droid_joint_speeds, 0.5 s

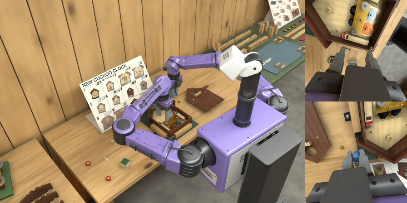R joints 110 15 62 65 89 94 8, 604 -91 956, 0 0 -100, -12 99 0, 18. L joints 97 33 90 101 -47 -113 28, 476 77 978, 0 -1 -100, -98 -22 0, 52. Torso joints 721. Base. Camera -460 726 2031, 65 -41 -64, -57 -82 -5

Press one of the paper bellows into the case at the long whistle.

[-0.16, -0.42, 0.05, -0.31, 0.00, -0.01, 0.15, 1.00, -0.10, 0.74, -0.03, 0.41, -0.14, 0.07, -0.21, 0.45, -0.002, 0.000, 0.000, 0.000]
